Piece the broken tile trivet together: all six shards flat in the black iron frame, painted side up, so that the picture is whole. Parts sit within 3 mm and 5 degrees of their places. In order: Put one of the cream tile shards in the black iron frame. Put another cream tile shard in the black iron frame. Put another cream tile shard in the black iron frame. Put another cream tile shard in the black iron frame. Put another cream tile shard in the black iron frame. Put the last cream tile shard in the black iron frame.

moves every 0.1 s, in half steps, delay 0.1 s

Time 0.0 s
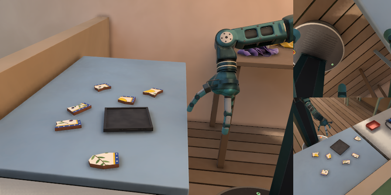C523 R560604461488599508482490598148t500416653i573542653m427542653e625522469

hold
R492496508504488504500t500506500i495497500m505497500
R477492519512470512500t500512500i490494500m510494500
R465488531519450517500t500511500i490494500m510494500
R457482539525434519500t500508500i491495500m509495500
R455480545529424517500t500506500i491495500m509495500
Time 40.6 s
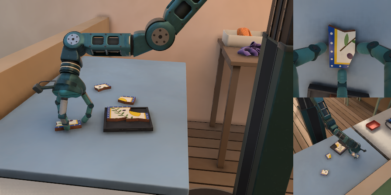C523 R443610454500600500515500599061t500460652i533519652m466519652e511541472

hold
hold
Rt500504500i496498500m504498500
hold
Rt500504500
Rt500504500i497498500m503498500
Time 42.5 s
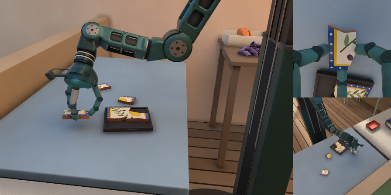C523 R454598453484599497519506598049t500467652i528516652m472516652e532552473

R592480494492510525500
R600492491491510515500
R600498489494510500500
R597502487497512488500
R591510488502510474500
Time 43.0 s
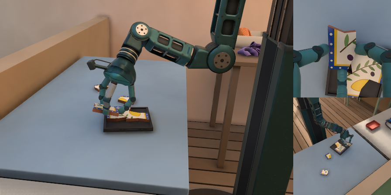C523 R480595450475597493528514595049t500467652i528516652m472516652e563557473

R584516492506508466500
R570516497508508467500
R560514502507506478500
R550512501505504486500
R538510499503502492500
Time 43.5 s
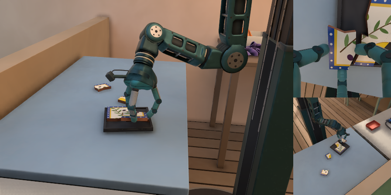C523 R500599449499600500536500593049t500467652i528516652m472516652e570557474

R520506501
R506502500500500498500
hold
R498500500
R498502500
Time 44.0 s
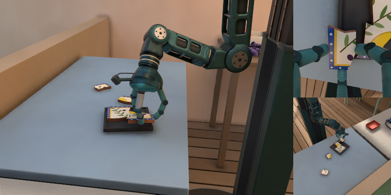C523 R502600449500600500536500593049t500467652i528516652m472516652e572557475

R500510500
R500516502498500500500
R500518502
R500516500498500500500
R498514500i490493497
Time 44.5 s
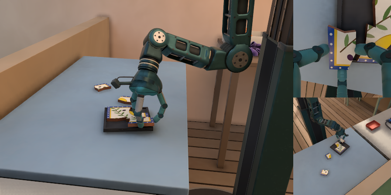C523 R502604449500600499536501593049t500467652i528516652m472516652e573557475

R500514500
R500508500i491493497
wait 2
Rt500505499i493495498m506496498
Rt500502500i498499500m502499500
Rt500499500i501500500m499500500
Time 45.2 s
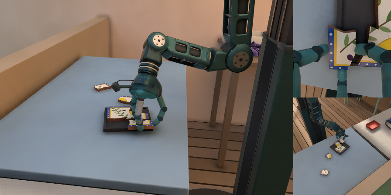C523 R502606449500600499536501593051t500466653i529517653m471517652e573557475

Rt500499500i501501500m499501500
Rt500498500i502501500m498501500
Rt500498500m498501500
hold
Ri502501500
R500500500502500502500
R502498498513500509500
R502496498521500515500m499500500
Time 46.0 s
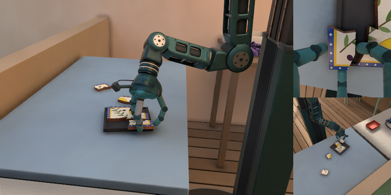C523 R502606450497600503536498593057t500463653i532519653m468518652e574557475

R500494498521500517500
R498496498517502515500
hold
R496500506502500502500
R486500523
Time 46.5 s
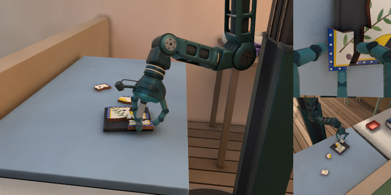C523 R501605450488598515537490592058t500463653i532519653m468519652e577556478

R478500534
R486500523
R495498508
R500490500
R500480498m503498500
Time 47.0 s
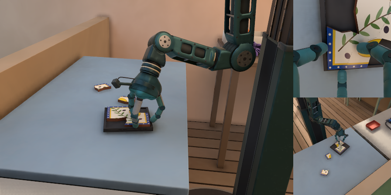C523 R498604455488598515537491592059t500463653i532519653m466519653e575556476

R502464500498500498500
R500454500494500496500m501500500
R500470500496500496500
R500490500
hold
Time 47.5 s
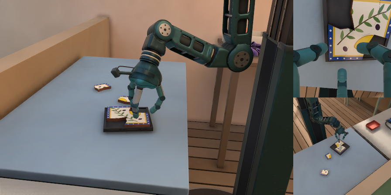C523 R499596454490599512537492593058t500463653i532519653m468518653e573557475

hold
R487500521494506502500t500497500i502501500m497502500
R471498542486510507500t500495500i504503500m495503500
R449496552483512513500
R432494557483514517500
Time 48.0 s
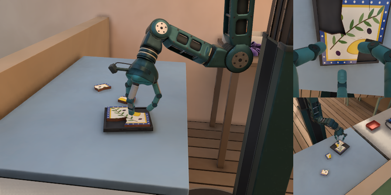C523 R492596461485599505542502591066t500459653i535520653m464521653e572557473

R430496567487516517500
R441498578493520515500
R466500592499522508500
R493500601502524502500
R515502597503526492500
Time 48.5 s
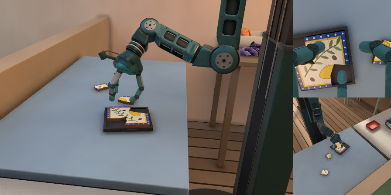C523 R480595484476597502558513581068t500458653i536521653m463521653e564557473

R526506590503526482500
R521514577498522474500
R512522565492520468500
R505524550492516474500
R501522538495512484500
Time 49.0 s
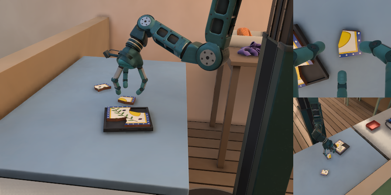C523 R485600504497600501574501567068t500458653i536521653m463521653e553557479

R499514518
R500504504
hold
hold
R498514500t500501500i499499500m501499500
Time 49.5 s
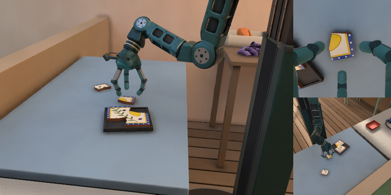C523 R485602506500600500575500566068t500458653i536521653m463521653e552556481

R498528500
R500532498
R500528498
R500522500
R500516500
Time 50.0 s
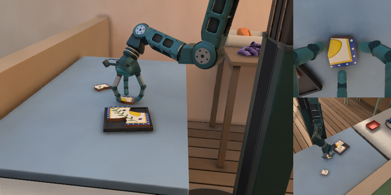C523 R485609506500600500575500566066t500459653i535520653m464521653e552557480

R500510500
R500504500
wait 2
Rt500505500i495497500m505497500
hold
Rt500505500
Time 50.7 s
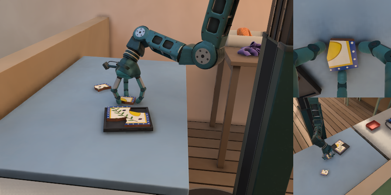C523 R485610506500600500575500566060t500462653i533519653m466519653e552557480

Rt500505500i495497500m505497500
Rt500505500
Rt500501500i499499500m501499500
Rt500504498i495497498m505497498
Rt500508497i490494496m510494496
Rt500510497i488493496m512493496
hold
R500490498
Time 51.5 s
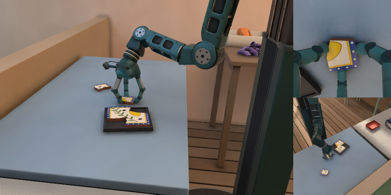C523 R485610506500600500575500566051t500466652i529517652m471517652e552557480

R502476496
R501460490502498502500
R503446478505494508500
R497448458503486508500
R490466435500478504500
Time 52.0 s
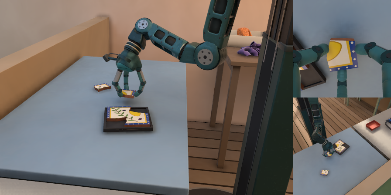C523 R485599501496600502572502569051t500466652i529517652m471517652e555557478

R503486426500478500500
R536498435500484500500
R559504452498490498500
R562508464498494496500
R550510469498494494500
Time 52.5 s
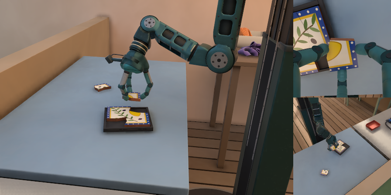C523 R494598485497600501562501579051t500466652i529517652m471517652e565557472

R536512474498494494500
R521508481500496494500
R507504491500498496500
hold
hold
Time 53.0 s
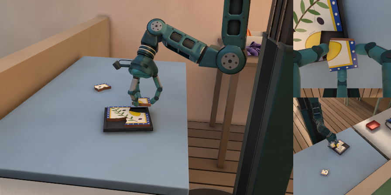C523 R500600481500600501559499581051t500466652i529517652m471517652e569557470

hold
R502508500
R502516500500498502500
R502518500
R500516500
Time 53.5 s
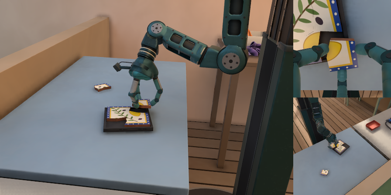C523 R500603481500600501559500581051t500466652i529517652m471517652e570557470

R500516500
R500514500
R500508500
hold
hold
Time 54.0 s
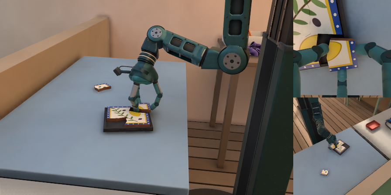C523 R500606481499600501559500581051t500466652i529517652m471517652e571557470

Rt500507498i492494497m508495498
R500500500t500502499i497498499m503498499
Rt500499500i501500500m499500500
Rt500499500i501501500m499501500
Rt500498500i501501500m499501500
Rt500498500i502501500m498501500
Rt500498500i502501500m498501500
Ri502501500
R500500500498498502500t500499500
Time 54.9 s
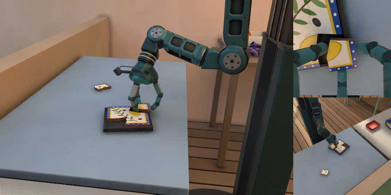C523 R500606481499600501559500581058t500462652i532519652m468519652e571557470

R502498502488498507500
R502496502481500511500
R500494502479500513500m499500500
R500496500481500513500
R498498498
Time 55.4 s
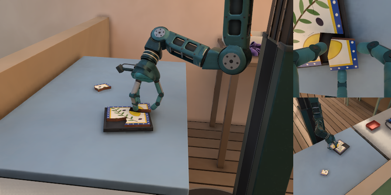C523 R500604481491599487557516581060t500462652i533519652m467519652e571557467

R496500494
R487500481500500500500
R478500467
R484500473
R495498490
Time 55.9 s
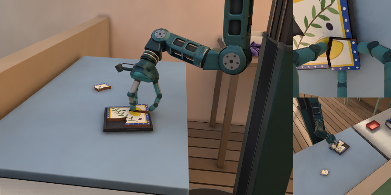C523 R496604476489598485557519580061t500462652i533519652m466520652e571557469

R500492502
R502482504
R500464502504500498500
R500454500506500496500
R500468498
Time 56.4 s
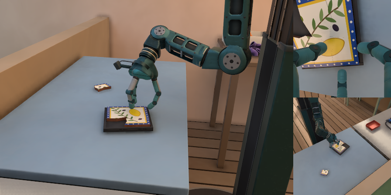C523 R496599476489598486557517580061t500462652i533519652m466519652e570557469

R500490500502500498500
hold
hold
R483498519502512502500t500497500i502501500m498501500
R465498540504522504500t500494500i505503500m496503500
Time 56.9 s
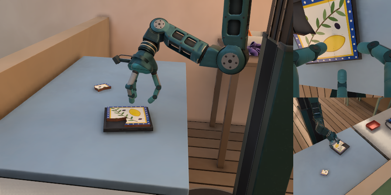C523 R496596476491599488558515580061t500462652i533519652m466519652e569557470

R448498556507530510500
R438496566511536517500
R443496582516548523500
R454496593516558523500
R454498597507560516500
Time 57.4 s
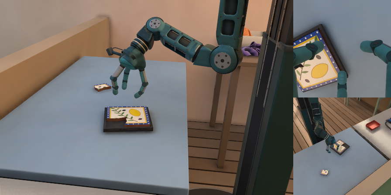C523 R482595495476597503581518556071t500456652i538522652m462522652e566557471

R450498598499558508500
R442500598492554505500
R438502594490552501500
R440506590483550487500
R442510586478548475500
